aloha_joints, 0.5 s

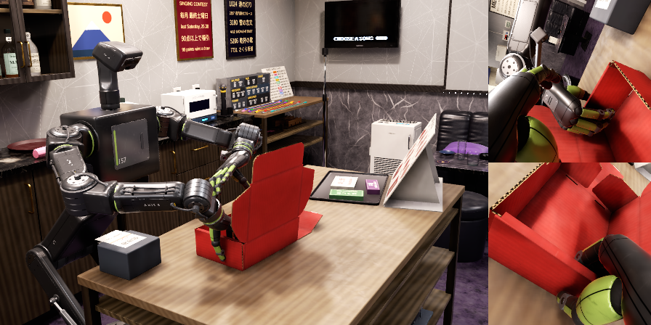R joints 75 36 -73 63 106 -72 -60, 578 -179 27, -1 -1 -100, 16 99 -1, 4, tips 16 40 122, 22 58 124, 4 59 124, -12 61 120, -27 60 109. L joints 73 22 -64 88 90 -53 -57, 542 -66 146, 46 -31 -83, 26 94 -21, 96, tips 15 32 110, 21 -125 111, 4 -126 112, -13 -126 109, -30 -122 87. Torso joints 347. Base. Camera 1269 -1194 592, -51 82 -25, 85 52 -3
[1.281, 0.390, -1.112, 1.536, 1.572, -0.927, -0.987, 1.00, 0.015, 0.032, 0.110, 0.021, -0.125, 0.111, 0.004, -0.126, 0.112, -0.013, -0.126, 0.109, -0.030, -0.122, 0.087, 1.308, 0.622, -1.265, 1.098, 1.856, -1.262, -1.052, 0.04, 0.016, 0.040, 0.122, 0.022, 0.058, 0.124, 0.004, 0.059, 0.124, -0.012, 0.061, 0.120, -0.027, 0.060, 0.109, 0.347, 0.000, 0.000, 0.000]

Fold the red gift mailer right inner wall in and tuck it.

[1.280, 0.389, -1.112, 1.533, 1.572, -0.926, -0.990, 1.00, 0.041, 0.012, 0.117, 0.023, -0.130, 0.108, 0.004, -0.130, 0.112, -0.013, -0.128, 0.108, -0.029, -0.122, 0.088, 1.308, 0.628, -1.265, 1.112, 1.854, -1.259, -1.042, 0.00, 0.018, 0.064, 0.111, 0.020, 0.042, 0.117, 0.005, 0.047, 0.118, -0.012, 0.059, 0.120, -0.028, 0.059, 0.109, 0.347, 0.000, 0.000, 0.000]
